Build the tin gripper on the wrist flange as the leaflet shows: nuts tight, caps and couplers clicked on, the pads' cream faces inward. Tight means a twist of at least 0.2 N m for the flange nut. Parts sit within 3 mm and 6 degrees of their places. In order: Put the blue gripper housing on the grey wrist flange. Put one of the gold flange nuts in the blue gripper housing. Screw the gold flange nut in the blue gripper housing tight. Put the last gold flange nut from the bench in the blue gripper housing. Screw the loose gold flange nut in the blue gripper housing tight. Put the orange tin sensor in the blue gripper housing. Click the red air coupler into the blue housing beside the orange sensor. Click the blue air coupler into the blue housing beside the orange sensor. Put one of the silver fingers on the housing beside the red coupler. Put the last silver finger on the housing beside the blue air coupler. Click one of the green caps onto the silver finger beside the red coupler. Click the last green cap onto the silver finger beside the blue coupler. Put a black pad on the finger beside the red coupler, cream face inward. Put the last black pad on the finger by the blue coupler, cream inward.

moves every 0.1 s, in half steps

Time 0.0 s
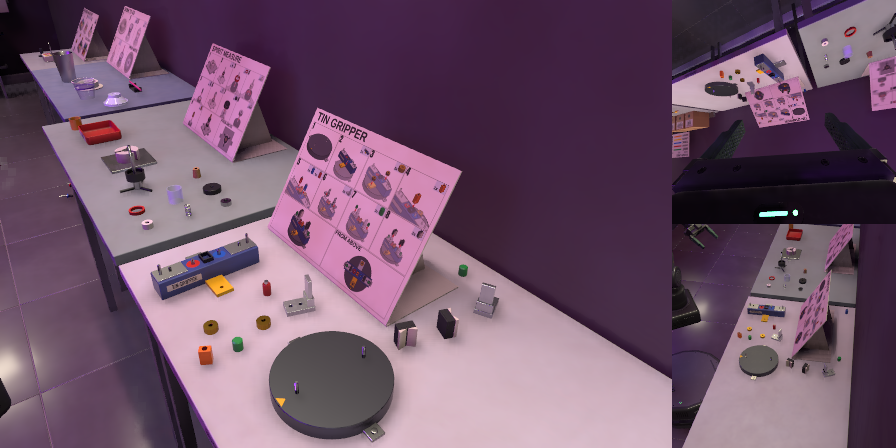C531 R346572438580554526472495596110e345494360

hold
B502498496
B508494486
B517488472
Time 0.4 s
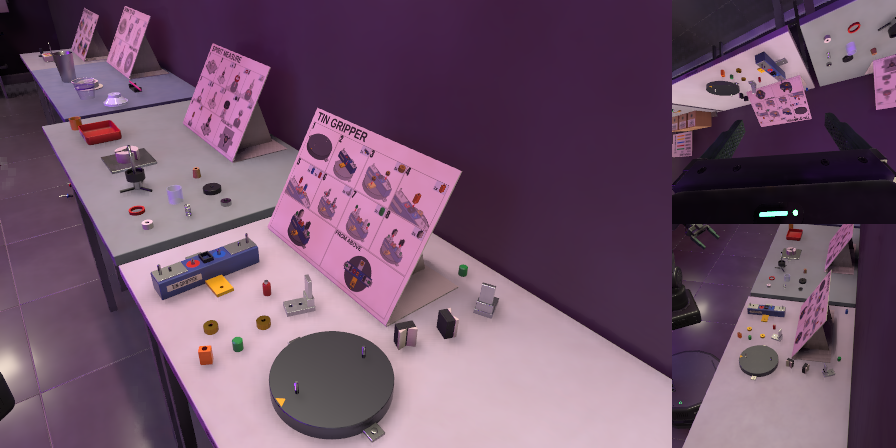C531 R350572438581554524475495597110e346494360

B525482459
B531476448
B536472439
B539469432
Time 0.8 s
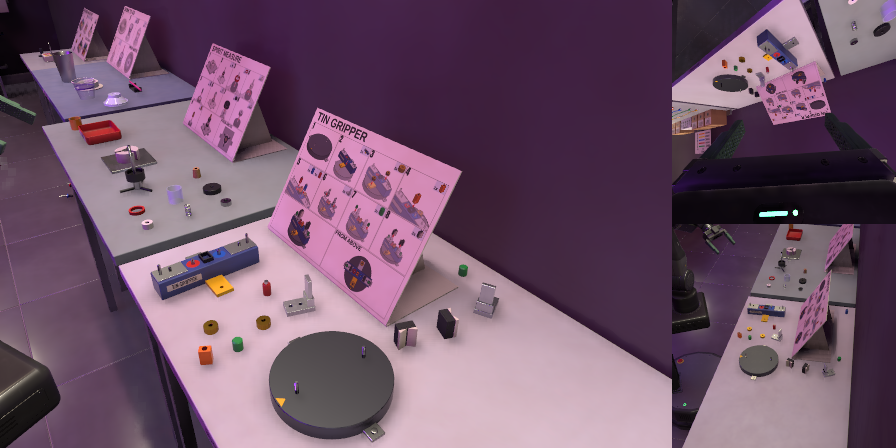C531 R379572444584554510491495600110e361494367

B541467427
B542466425
B542466427
B539468432
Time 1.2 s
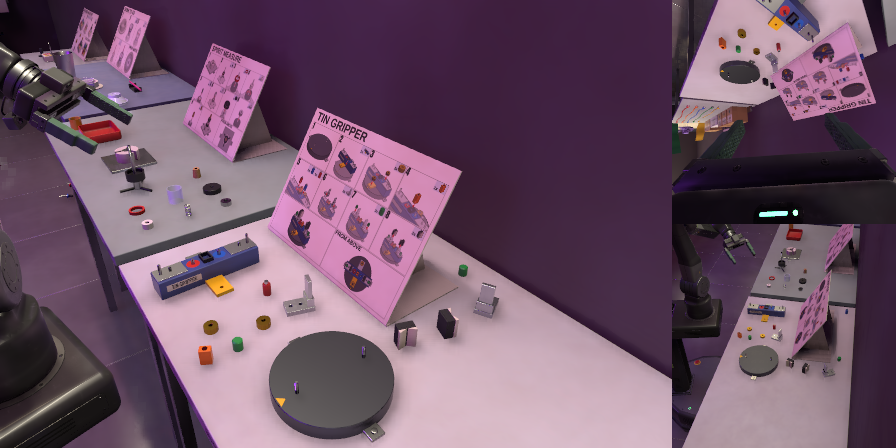C531 R418572443584554491514495599110e382494371

B535472439
B530477447
B524482458
B517488472
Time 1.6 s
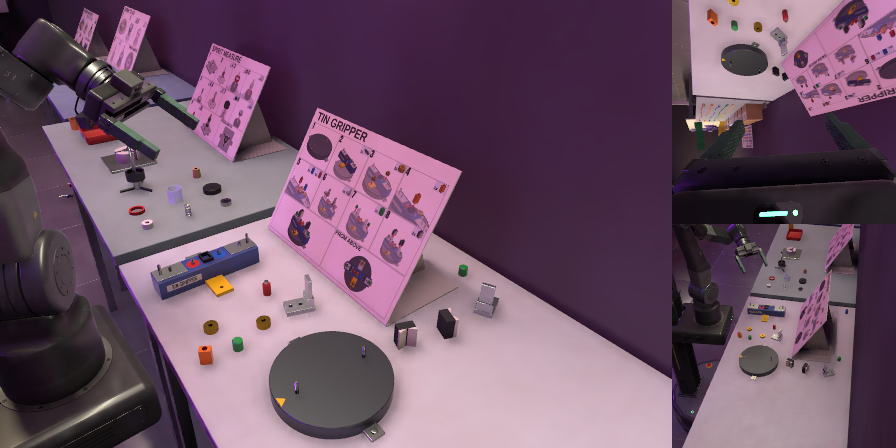C531 R443572437581554479528495596110e399494371

B509494486
hold
hold
hold
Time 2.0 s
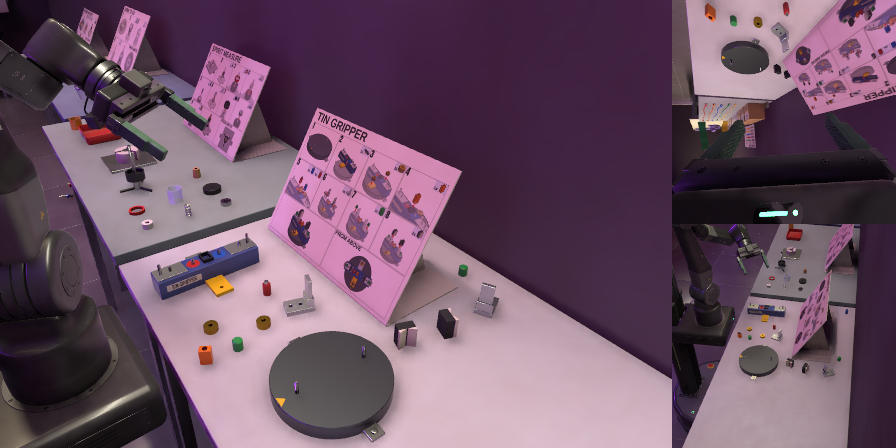C531 R445572436581554478530495595110e401494371

hold
R502502500500500502460
R501508504497498506460
R499516508496494511460
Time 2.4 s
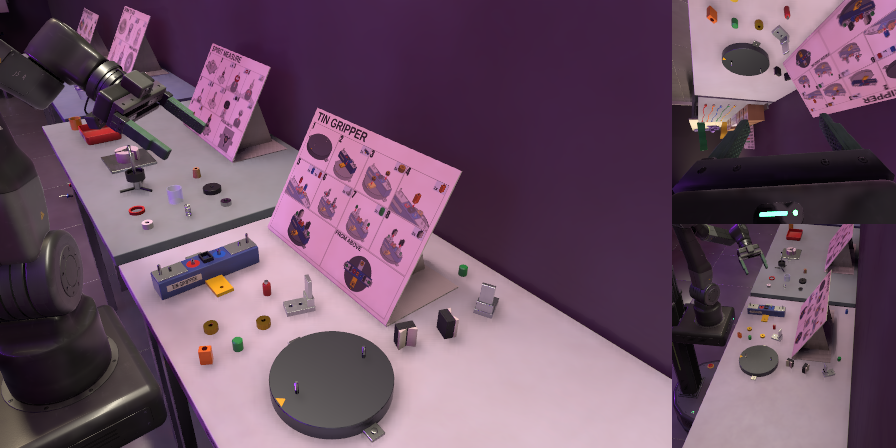C531 R445573437580556478528497596085e401494372

R498526512492490519465
R499532514489488524500
R499534516489486528500
R497532516491484529500
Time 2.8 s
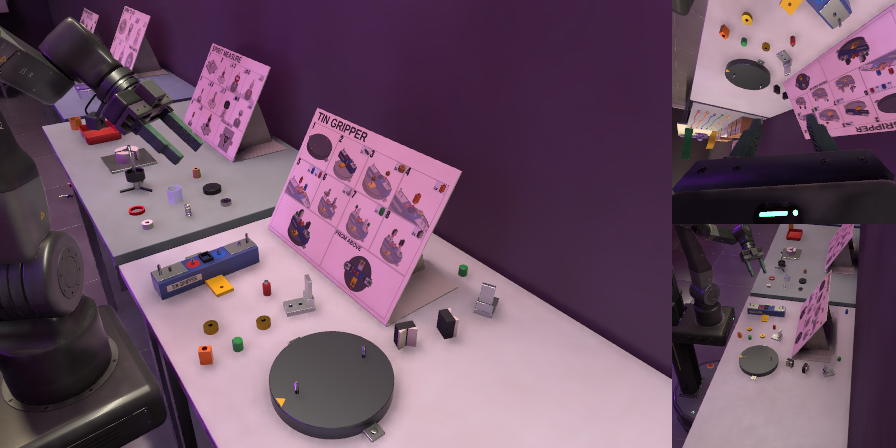C531 R445580440570569480519509598060e400494373

R495530515493482529500
R495530515493480529500
R497528516493480529500
R495528513493480527500
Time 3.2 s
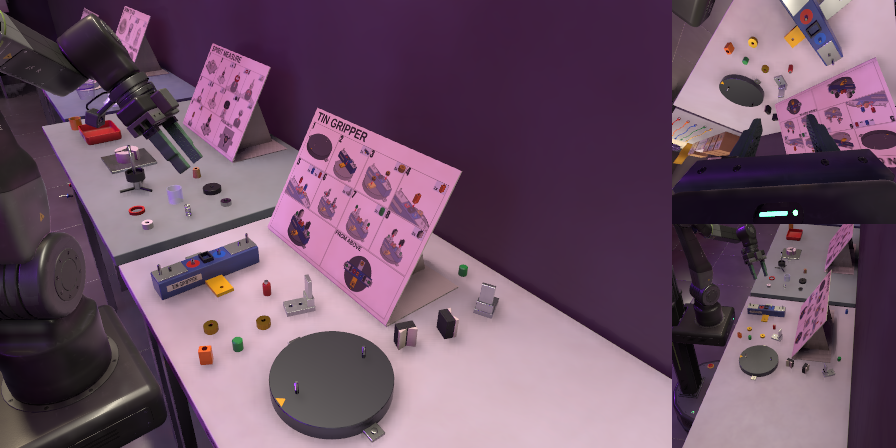C531 R444587444556582485501517598060e399494374

R495528513493480527500
R495528513495480528500
R495526515497478528500
R495526513497478526500
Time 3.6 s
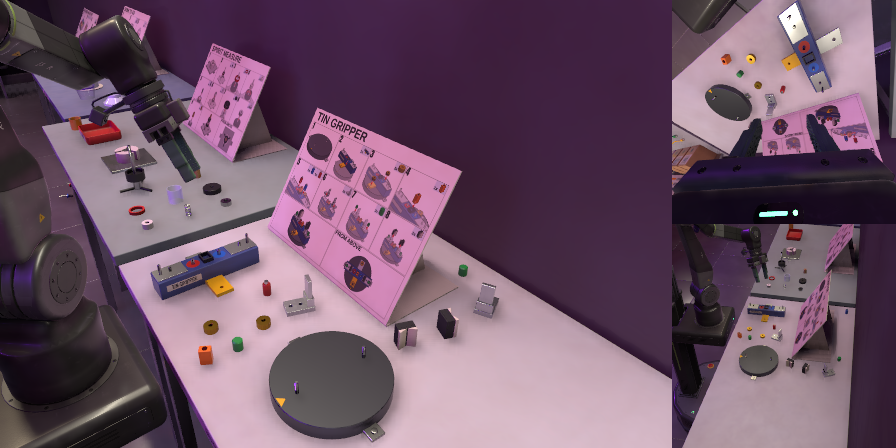C531 R443593447540591489481519596060e398494376

R495526513497478526500
R495528515499476526500
R495528515501476527500
R495528513501476527500
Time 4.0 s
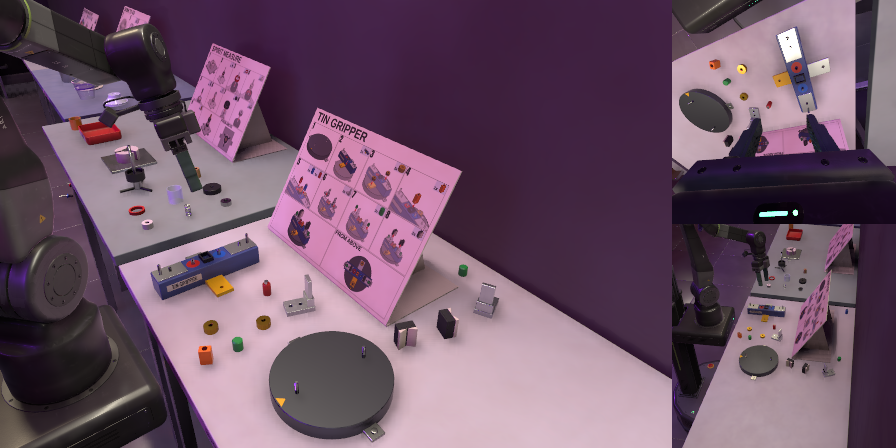C531 R441599450523597494461514591060e398493381

R495528513501476525500
R495530513501476525500
R494530511504478523500
R496530509505480519500
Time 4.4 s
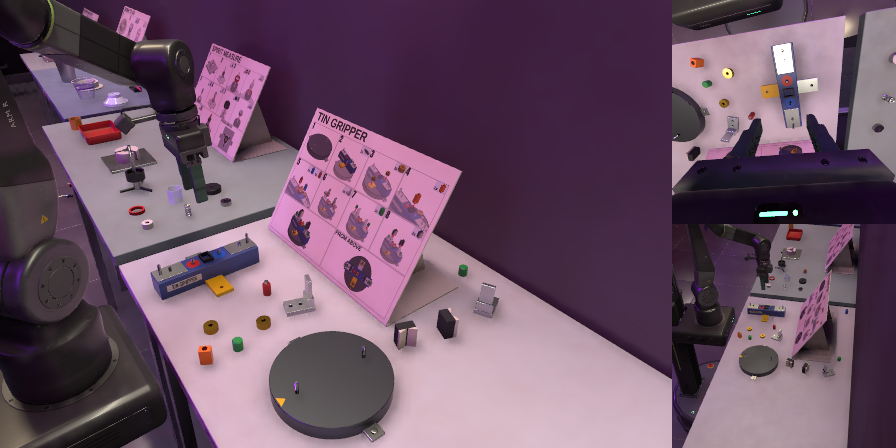C531 R440606453506600499444504583060e399493388

R497528506503486515500
R497524504502492509500
R498514500
hold
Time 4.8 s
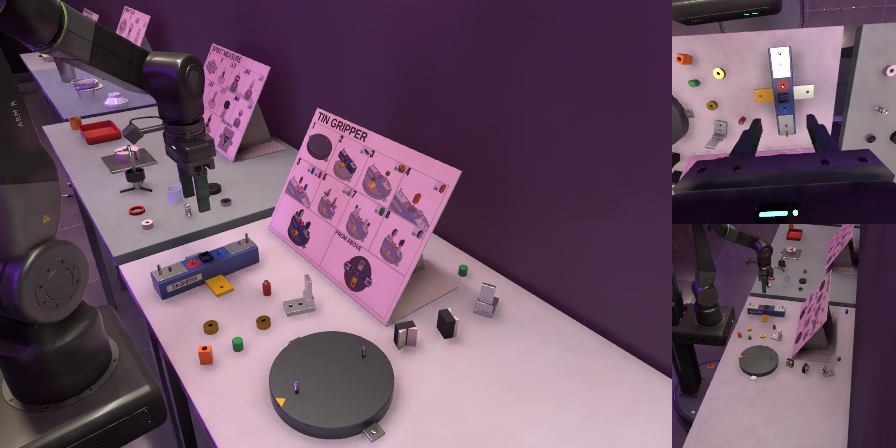C531 R440610453500600500440500580060e401494392

hold
hold
R500502500
R500514500e502516502
R500532500e500532502
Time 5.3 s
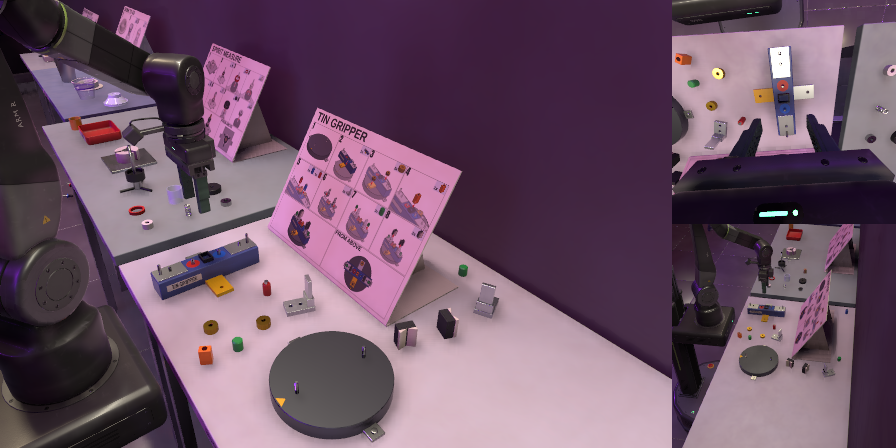C531 R440612453500600500440500580060e401495393

R500546498e501542504
R500550498e503542507
R500544500e501542504
R500538500e500542500
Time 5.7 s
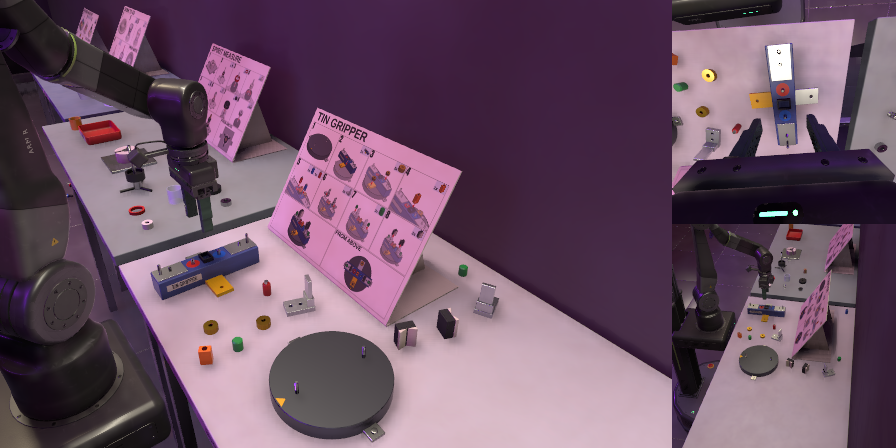C531 R440622453500600500440500580060e402504394

R500540498e500542500
R500540498e500542500
R500536500e498540498
R500526500e498540491
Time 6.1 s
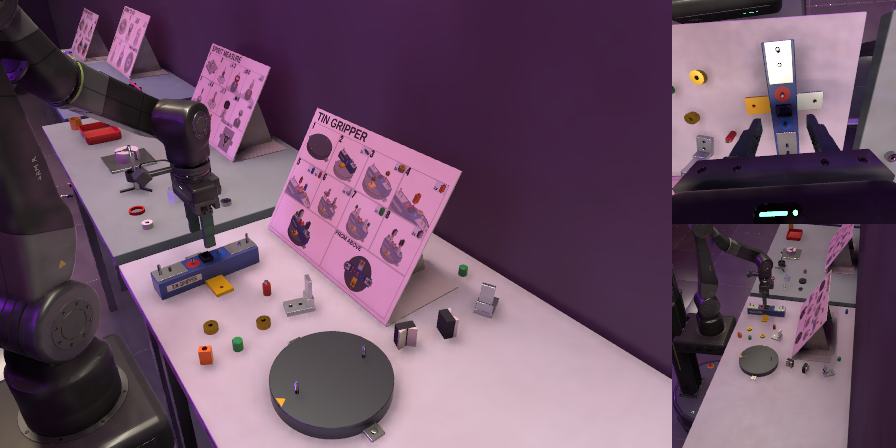C531 R440631453500600500440500580060e402513393

Re498522491
hold
hold
hold
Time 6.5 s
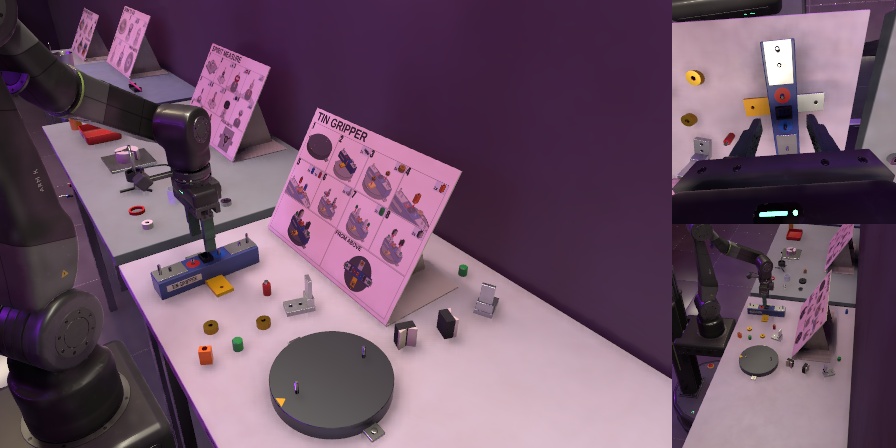C531 R440632453500600500440500580060e401515392

hold
R502520500
R502542500
R502554500
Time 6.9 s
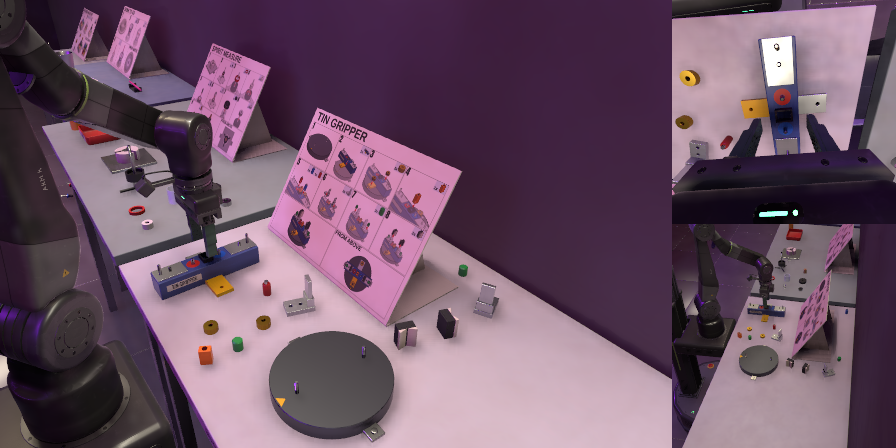C531 R440636453500600500440500580060e403516396

R500556500
R500548500
R498538498
R500520498
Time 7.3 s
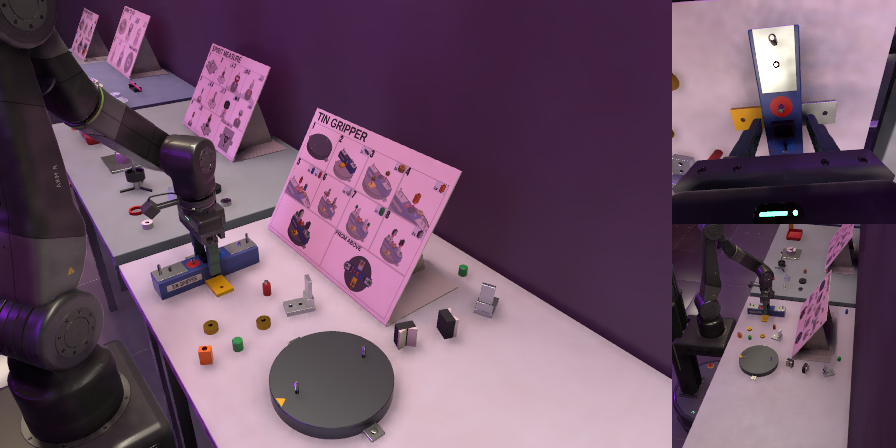C531 R440647454500600500440500580060e406517405

R500506498
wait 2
R500498500500500500460
R500500500500500500460
R500500500500500500460
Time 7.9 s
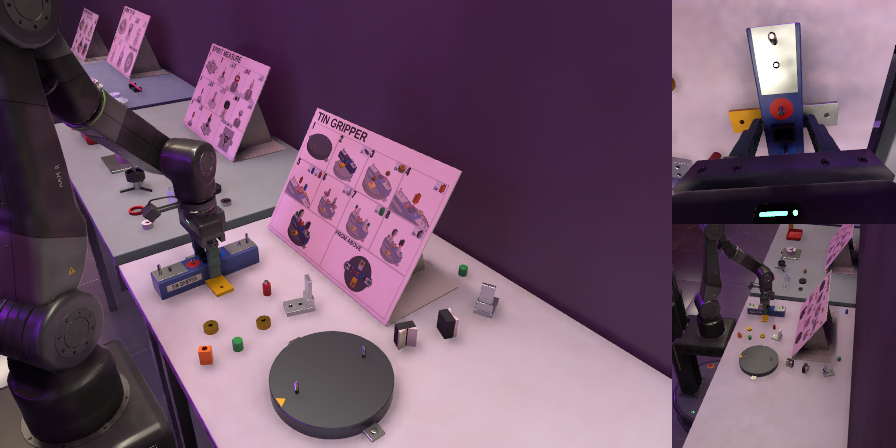C531 R440648454500600500440500580060e406517406

hold
R500498498500500500460
R500500498500500500490
R500500498500500500490
R500500498500500500490
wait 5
R501476496500504500500
